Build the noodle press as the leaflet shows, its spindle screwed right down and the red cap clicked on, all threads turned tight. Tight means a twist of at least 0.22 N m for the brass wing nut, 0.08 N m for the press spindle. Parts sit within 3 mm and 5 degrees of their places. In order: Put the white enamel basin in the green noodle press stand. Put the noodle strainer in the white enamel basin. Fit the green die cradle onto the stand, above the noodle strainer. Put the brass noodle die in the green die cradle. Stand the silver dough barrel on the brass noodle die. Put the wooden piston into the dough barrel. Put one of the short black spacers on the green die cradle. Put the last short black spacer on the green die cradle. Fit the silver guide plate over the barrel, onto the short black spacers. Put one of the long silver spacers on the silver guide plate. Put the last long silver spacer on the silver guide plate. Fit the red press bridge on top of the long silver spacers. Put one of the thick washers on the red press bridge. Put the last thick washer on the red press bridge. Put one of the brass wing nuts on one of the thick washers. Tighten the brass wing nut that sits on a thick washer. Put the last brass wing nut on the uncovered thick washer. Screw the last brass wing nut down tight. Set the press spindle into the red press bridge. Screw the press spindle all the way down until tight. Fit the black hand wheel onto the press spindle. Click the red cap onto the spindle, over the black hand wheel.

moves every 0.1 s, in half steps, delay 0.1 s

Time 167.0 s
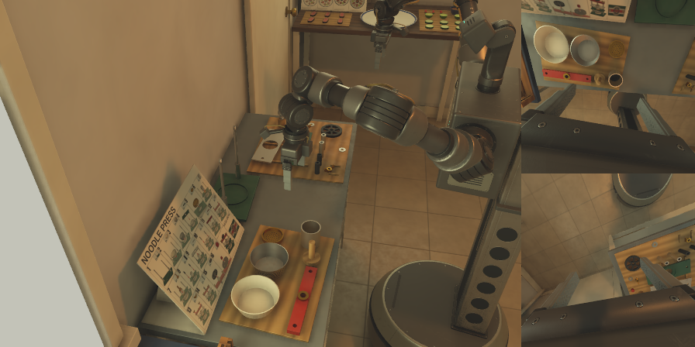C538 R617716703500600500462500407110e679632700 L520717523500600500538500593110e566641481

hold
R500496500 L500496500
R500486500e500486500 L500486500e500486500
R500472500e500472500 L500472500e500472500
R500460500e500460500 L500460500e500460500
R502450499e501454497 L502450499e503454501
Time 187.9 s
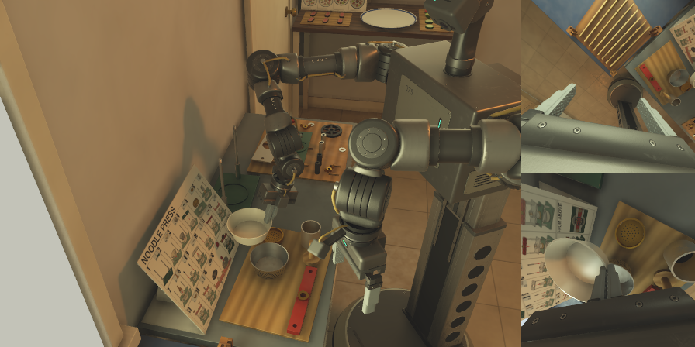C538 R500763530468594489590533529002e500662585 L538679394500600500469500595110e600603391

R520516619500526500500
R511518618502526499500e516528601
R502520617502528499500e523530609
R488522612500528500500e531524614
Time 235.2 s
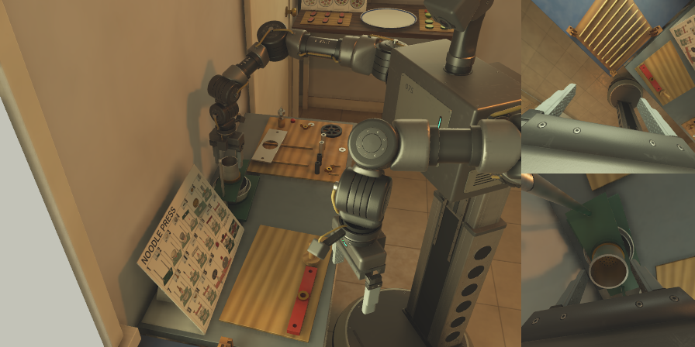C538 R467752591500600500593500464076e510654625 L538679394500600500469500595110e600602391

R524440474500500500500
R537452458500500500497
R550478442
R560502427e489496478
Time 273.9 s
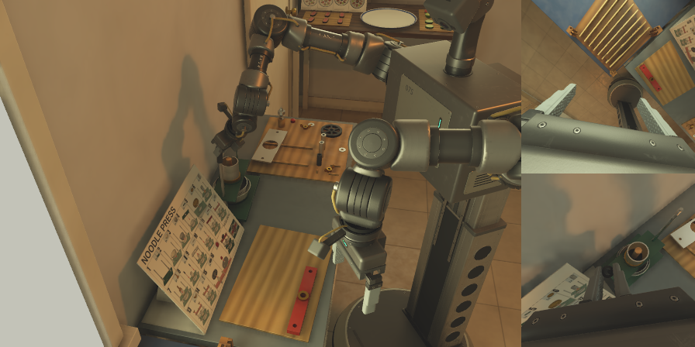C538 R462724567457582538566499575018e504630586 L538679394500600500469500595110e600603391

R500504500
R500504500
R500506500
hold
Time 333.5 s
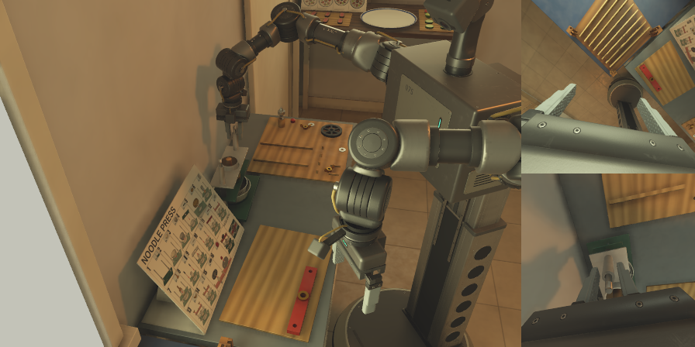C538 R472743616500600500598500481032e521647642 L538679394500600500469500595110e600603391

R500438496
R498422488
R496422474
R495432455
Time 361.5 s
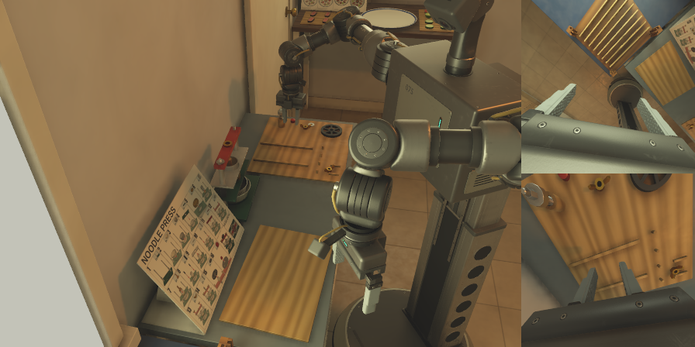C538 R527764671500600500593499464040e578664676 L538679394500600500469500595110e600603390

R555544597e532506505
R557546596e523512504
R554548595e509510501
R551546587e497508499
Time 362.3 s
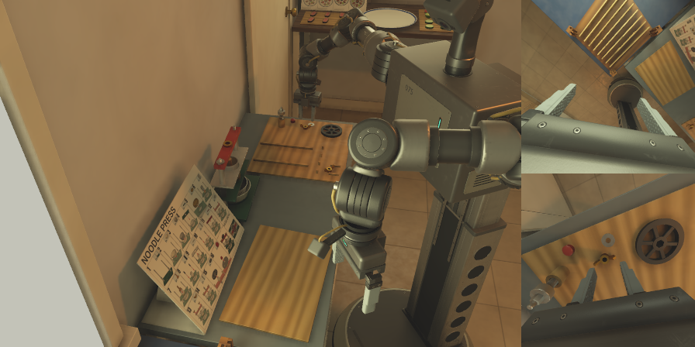C538 R545780702500600500593500464043e584667677 L538679394500600500469500595110e600603391

R512514521e480496497
R509512524e460482496
R513516523e441472493
R516526524e428482485
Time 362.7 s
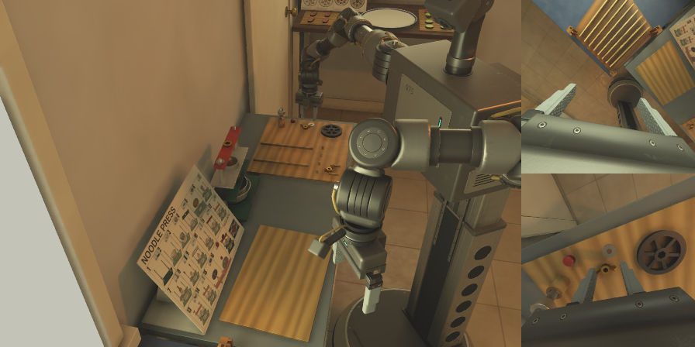C538 R547782707500600500593500464043e576664676 L538679394500600500470500595110e600603390

R518532519
R511524513
R507514506
R501506504
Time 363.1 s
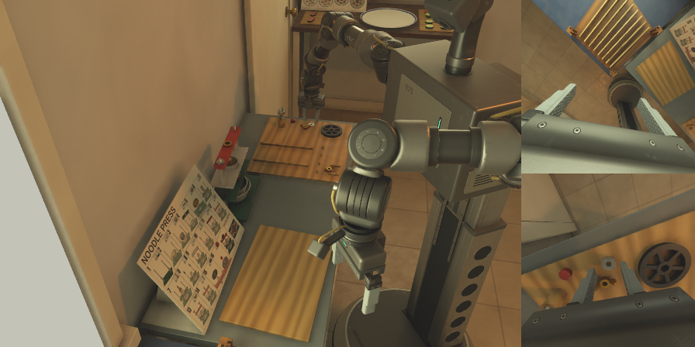C538 R550787710500600500593500464043e566666673 L538679394500600500469500595110e600603390

hold
hold
hold
hold
hold
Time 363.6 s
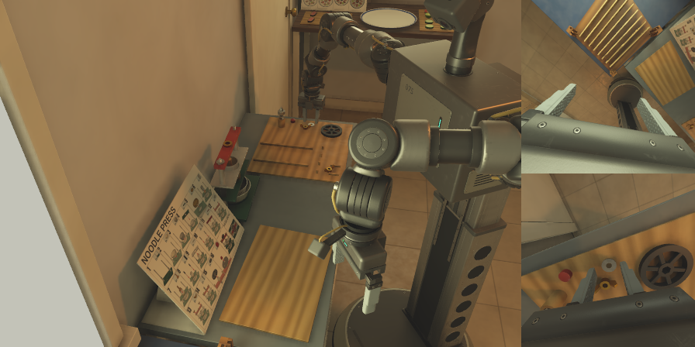C538 R550788710500600500593500464043e566666673 L538679394500600500469500595110e600603390

R503508501
R503516501
R502520499
R501520497
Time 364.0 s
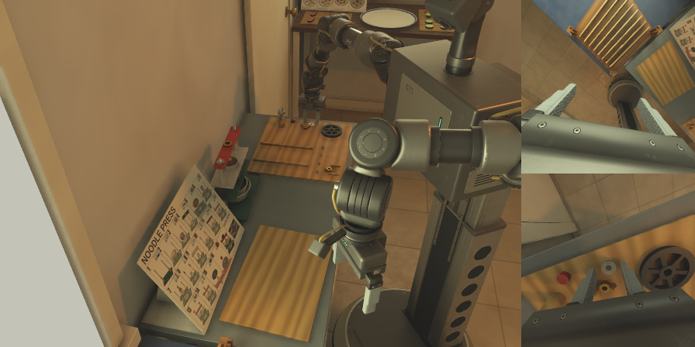C538 R550790710500600500593500464043e563668672 L538679394500600500469500595110e600603390

R501512497498500501500
hold
R500502500
hold
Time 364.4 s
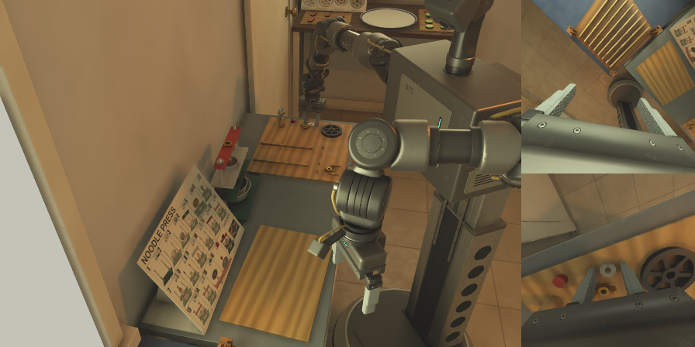C538 R551792710500600500593500464043e562670671 L538679394500600500469500595110e600603390

hold
R500502500500500500460
R500502500500500500460
R500502500500500500460
R500502500500500500461
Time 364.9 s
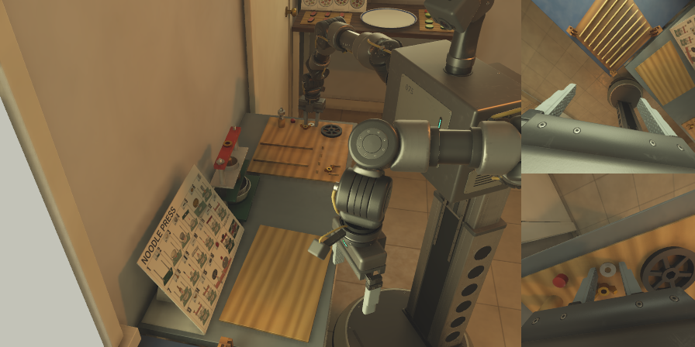C538 R551792710500600500593500464032e562670671 L538679394500600500469500595110e600603390

hold
hold
hold
hold
R500496500
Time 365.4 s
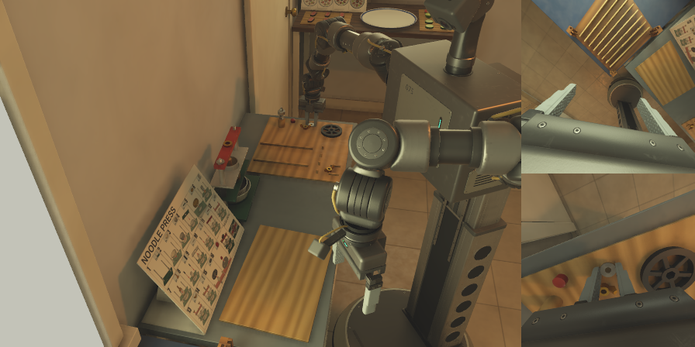C538 R551792710500600500593500464027e562670671 L538679394500600500469500595110e600603390

R500490500
R497474499
R493458492
R482442481e550450519 Le498500501
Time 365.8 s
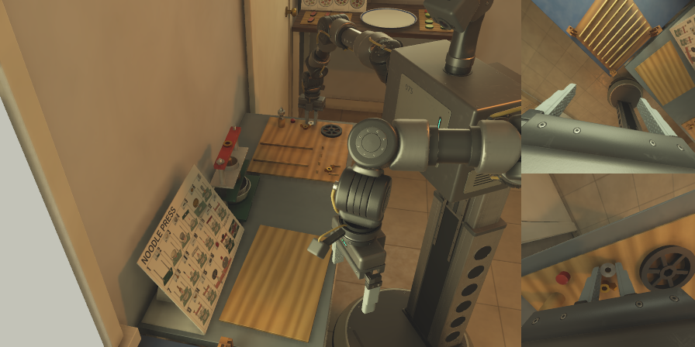C538 R550787709500600500593500464027e567665673 L538679394500600500469500595110e600603390

R473434470
R458432458
R442438443
R431450432
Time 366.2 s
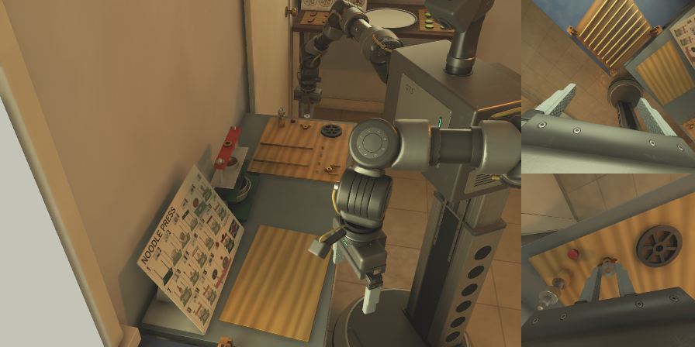C538 R542774701500600500593500464027e575656676 L538679394500600500469500595110e600603390

R424458425
R421466419
R421468417
R423468416
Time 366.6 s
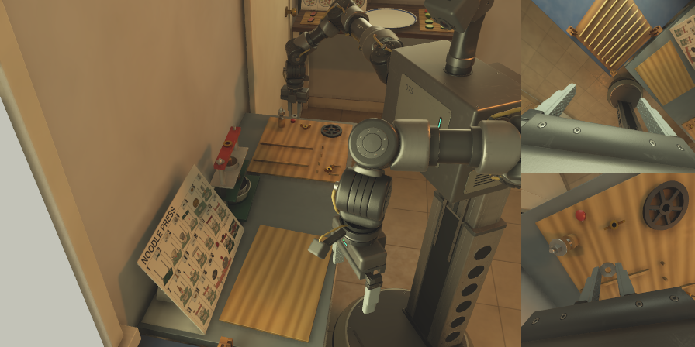C538 R527766686500600500593500464027e573656675 L538679394500600500469500595110e600603390

R423466416
R425464418
R425462418
R428458419
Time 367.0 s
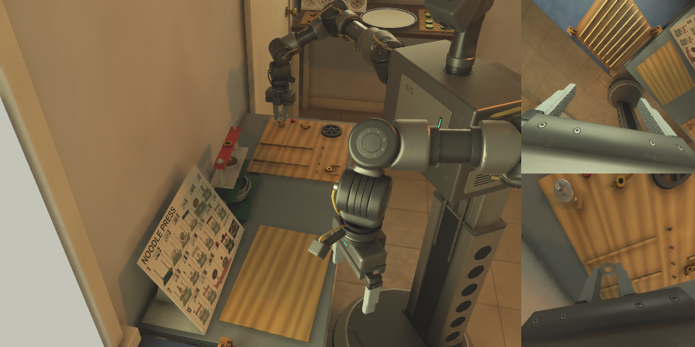C538 R512759669500600500593500464027e564659673 L538679394500600500469500595110e600603390

R430456418
R431452417
R435452420
R445454429
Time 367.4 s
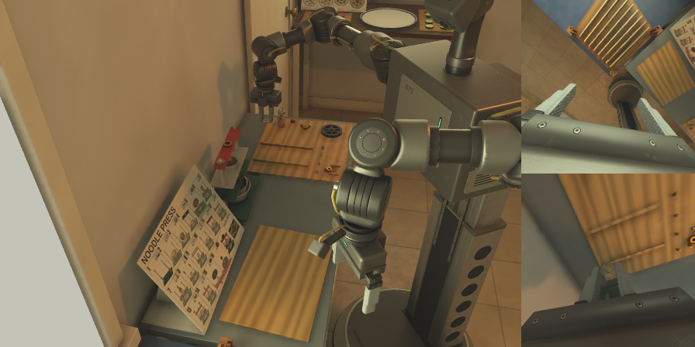C538 R498750653500600500593500464027e553663668 L538679394500600500469500595110e600603390

R453458439e447502473
R459462443e449486473
R455458440e446468465 Le500498500
R452450433e442454460 Le501498502
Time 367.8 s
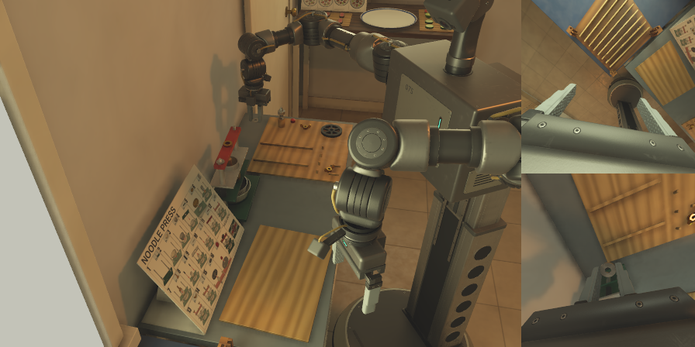C538 R488741641500600499593500464027e543661662 L538679394500600500470500595110e600603390

R448444428e440448455 Le501502502
R449440423e439446447
R451448423e442450445
R457458427e449452445
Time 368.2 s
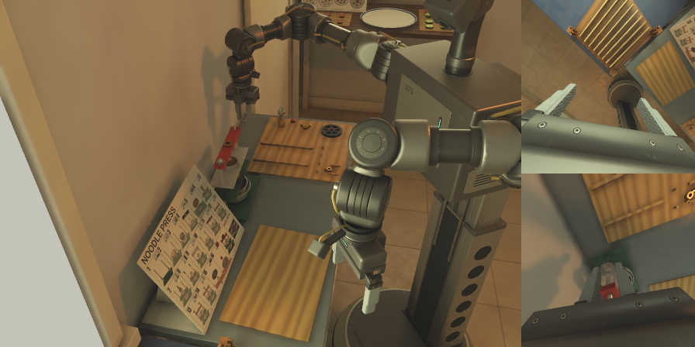C538 R478730626500600500593500464027e531650652 L538679394500600500469500595110e600603391

R467476442e460460453
R474490456e470466460
R485502473e482482475
R492506486e490490487
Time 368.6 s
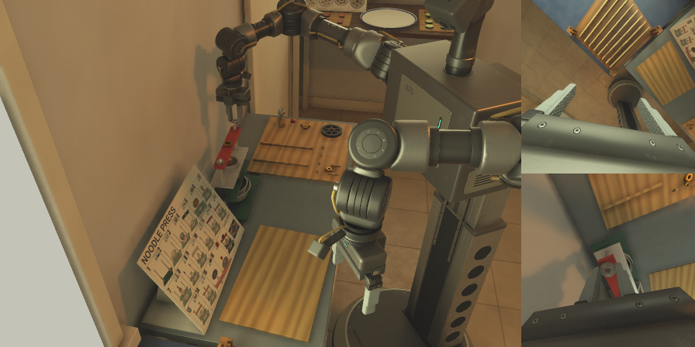C538 R472727617500600500593500464027e524643644 L538679394500600500469500595110e600603391

R499506496
hold
hold
hold
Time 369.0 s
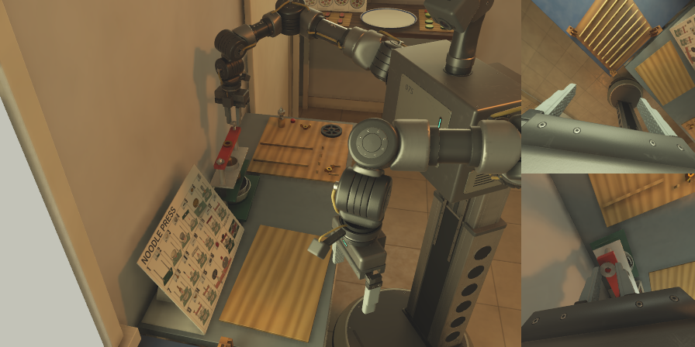C538 R472728616500600500593500464027e524643644 L538679394500600500469500595110e600603391

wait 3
R500502500
R500504500
R501508497
R501510497
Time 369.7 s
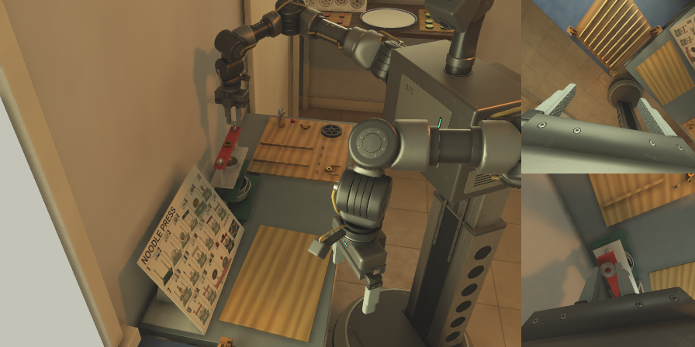C538 R472729616500600500593500464027e523643644 L538679394500600500469500595110e600603391

R500512500
R500512500
R500512500
R500512500
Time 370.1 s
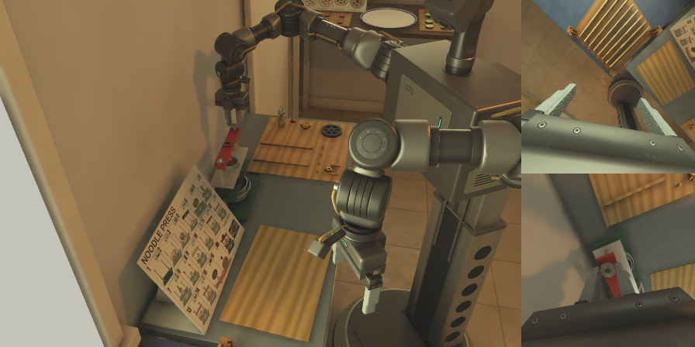C538 R472731616500600500593500464027e523645644 L538679394500600500469500595110e600603391

R500512500
R502512499
R502512499
hold
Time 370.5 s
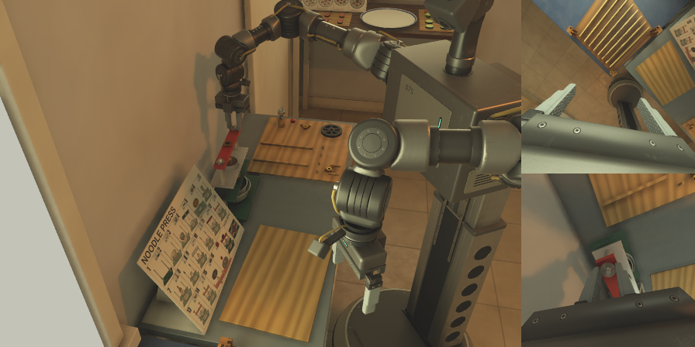C538 R472734616500600500593500464027e523646643 L538679394500600500469500595110e600603391

hold
R500500500
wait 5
R500500500502500499514
hold
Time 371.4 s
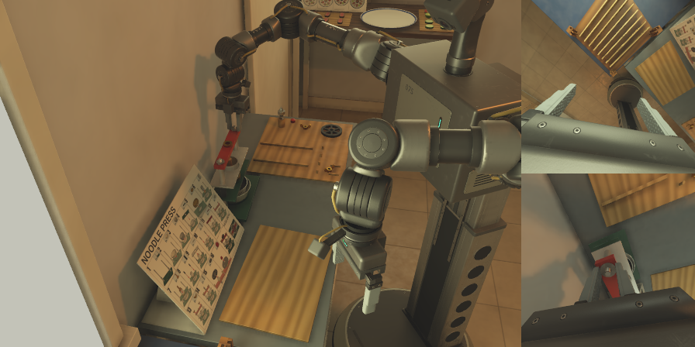C538 R472734616500600500593500464027e523646643 L538679394500600500469500595110e600603391

hold
hold
R500498500
R500492500
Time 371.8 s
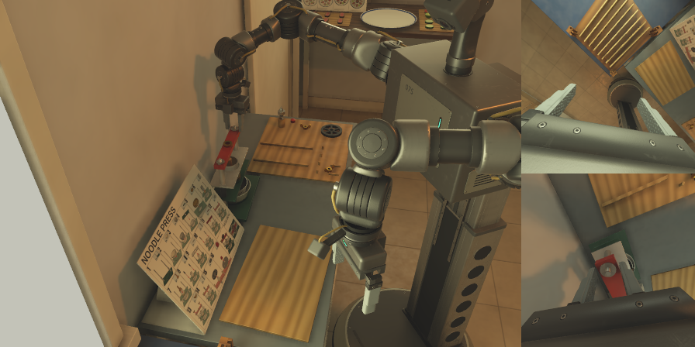C538 R472734616500600500593500464041e522646643 L538679394500600500469500595110e600603391

R503482501
R510470503
R523464504
R540466508e531482531
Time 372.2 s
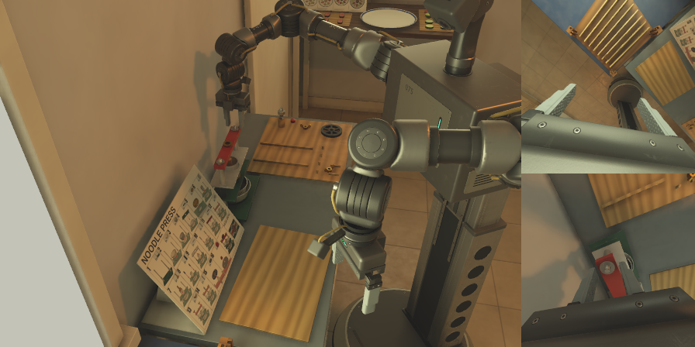C538 R474729616500600500593500464041e524644645 L538679394500600500469500595110e600603391

R558482512500500500497e541484540
R579504515
R592528516499502498497
R598548516
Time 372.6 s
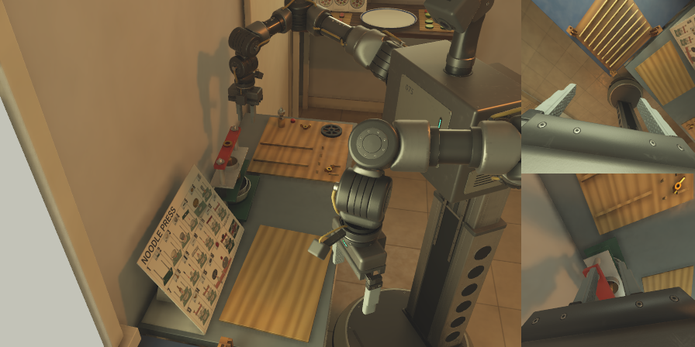C538 R488729619500600501593500464037e534644654 L538679394500600500469500595110e600603391

R599560513499502498500
R601568510500502500500
R600570508500504500496
R600572508
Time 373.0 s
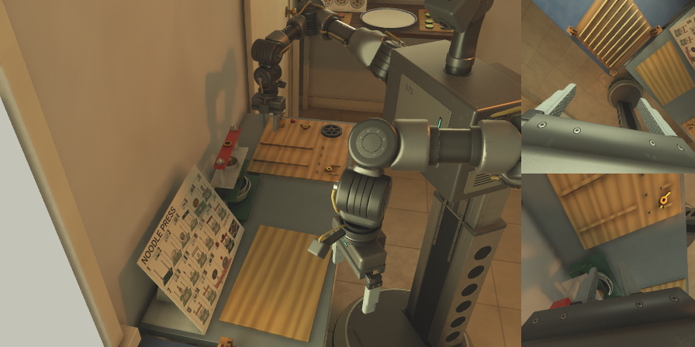C538 R506740621500600501593500462033e542652662 L538679394500600500469500595110e600603391

R597572507497502499500
R597572507497502499500
R597574507500504500497
R597576505
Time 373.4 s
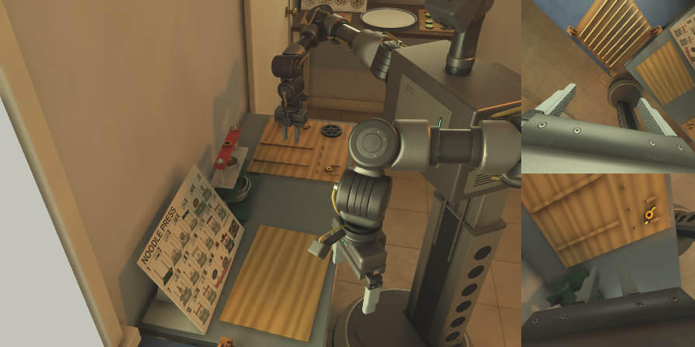C538 R528757622500600500592500460030e555661669 L538679394500600500469500595110e600603391

R594574504500502500500
R597576505497502499500
R590574506498502501497
R586572505500502500500
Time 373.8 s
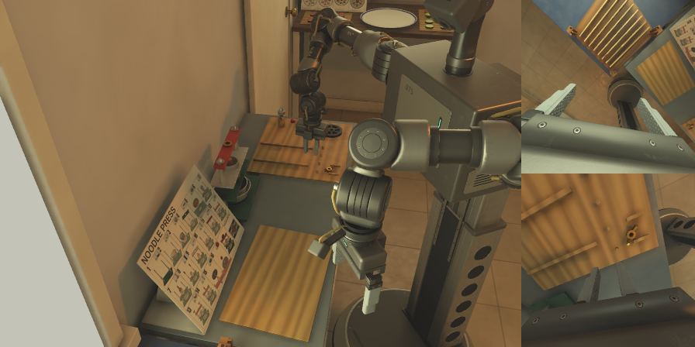C538 R544770623500600500591500459027e559664671 L538679394500600500469500595110e600603391

R574566503500502500500e496516495
R561556502e499522496
R544542502e504520499
R527526503e504514499
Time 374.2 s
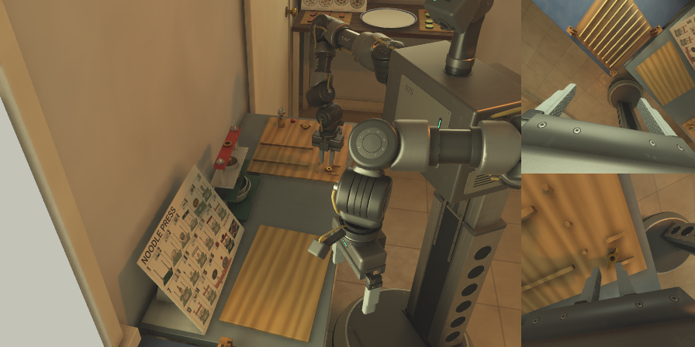C538 R559784624500600501591500458027e558669670 L538679394500600500469500595110e600603391

R516514502
hold
hold
hold
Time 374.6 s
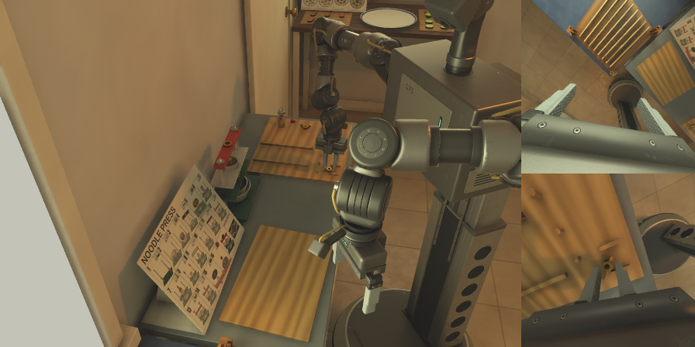C538 R561786624500600500591500458027e559670670 L538679394500600500470500595110e600603390

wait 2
R498512501
R496522501
R498528501
R498524501
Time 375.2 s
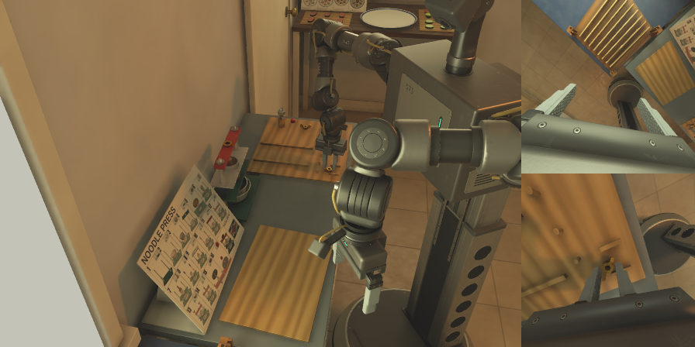C538 R560788624500600500591500458027e557671669 L538679394500600500469500595110e600603390

R500516500
hold
hold
hold
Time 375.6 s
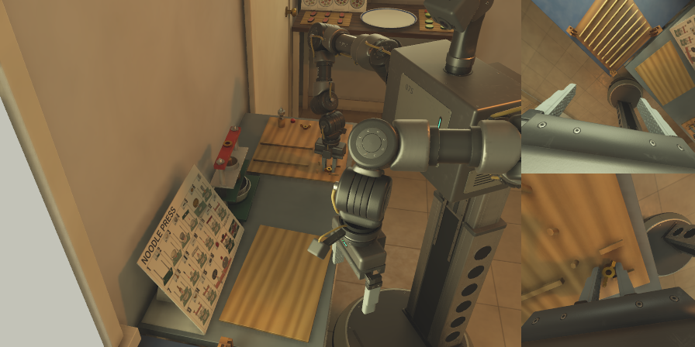C538 R560791624500600500591500458027e556673668 L538679394500600500469500595110e600603390

R500500500500500500473
hold
hold
hold
hold
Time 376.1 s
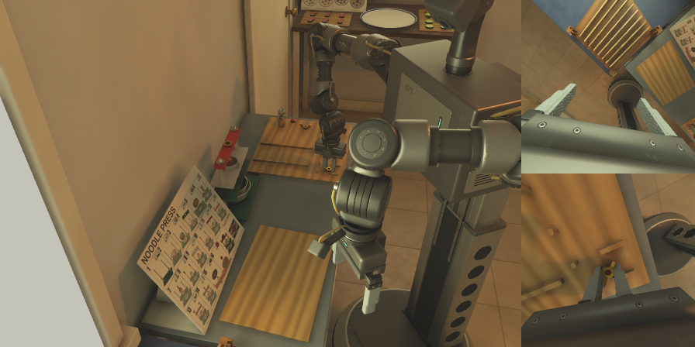C538 R560791624500600500591500458019e556673668 L538679394500600500469500595110e600603390

hold
R502494499
R500488500
R497472497
R492458495
R482440486500498500500
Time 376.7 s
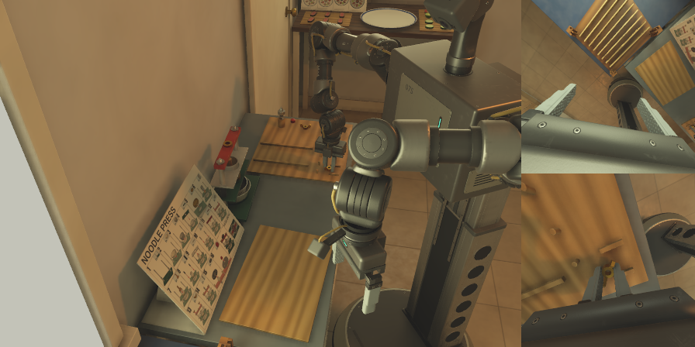C538 R560789624500600500591500458019e557672669 L538679394500600500469500595110e600603390

R468430478500496500500
R451426468500492500500
R437430458500488500500
R423438451502482499500
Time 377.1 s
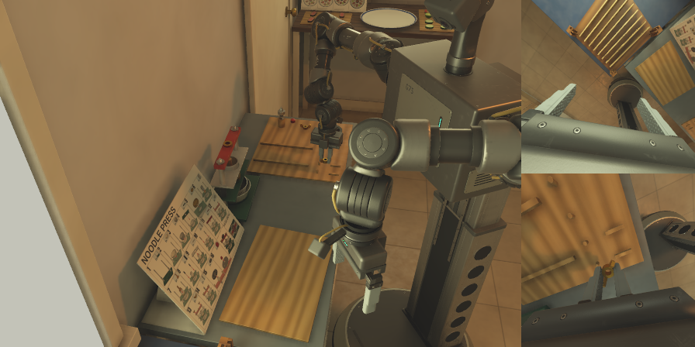C538 R554776620500600500592500460019e559667670 L538679394500600500469500595110e600603390

R413442446502478499500
R409446443502474499500
R409448443500472500500
R409448443500470500500e424492448
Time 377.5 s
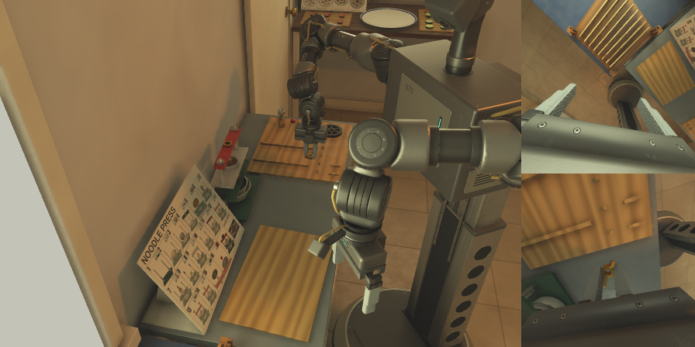C538 R536762609500600500597500476019e543668662 L538679394500600500469500595110e600603390

R407448444500472500500e425482445
R410448445500472500500e426464441
R410448445500472500500e429450439
R408446446501470502500e434438435 Le500498500
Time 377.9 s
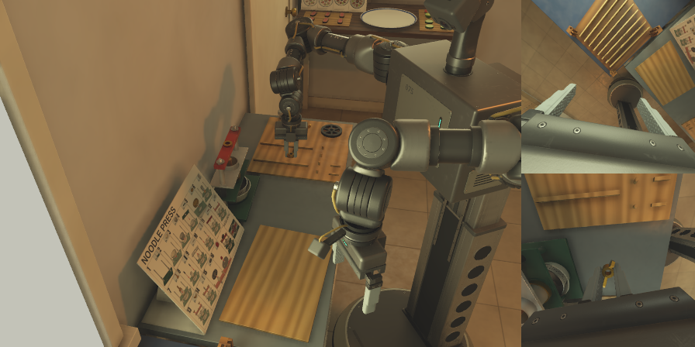C538 R517752598500600500600500496019e529662651 L538679394500600500469500595110e600603391

R409446447501472502500e441434431
R409446447501472502500e447432430
R409446447500472500500e453436428
R409446447500472500500e458450430
